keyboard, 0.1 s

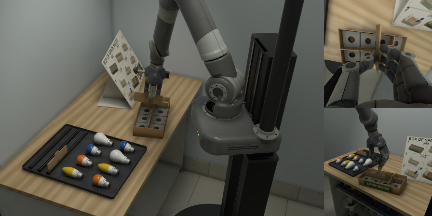R -24 999 1598, -11 98 19, 8 -18 98, 0, tips 0 -11 175, 30 10 177, 0 10 177, -30 10 177. Base. Camera 1160, 1 56 83, 100 -3 0

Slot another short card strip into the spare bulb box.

> d5 f4 w3 k1 e2
